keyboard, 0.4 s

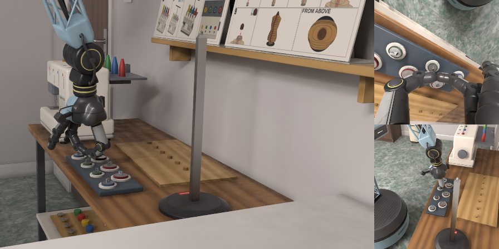R -257 374 1320, -1 98 20, -81 -13 57, 0, tips 0 -13 157, 30 110 168, 0 8 159, -30 111 168. Camera 418, 1 21 98, 100 -4 0

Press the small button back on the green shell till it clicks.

> a1 r18 s1 z46 thumb 0 -24 2 index 0 14 -11 middle 0 27 1 ring 0 12 -9
